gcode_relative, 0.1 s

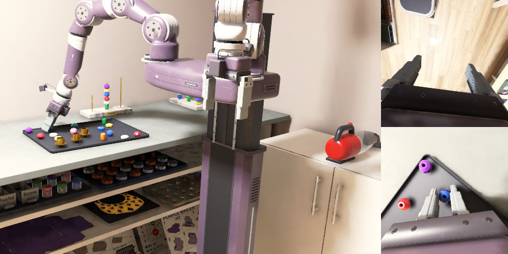R 282 -619 27, 31 -32 -90, -72 -70 0, 27. L 325 364 309, 0 0 -100, 0 100 0, 94. Base. Camera 1077 1025 534, -67 -69 -26, -72 69 5

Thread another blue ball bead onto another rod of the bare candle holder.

T1 G91 G1 X-8.0 Y-2.1 Z13.8 A0.0 B0.0 C-1.5 S17.1
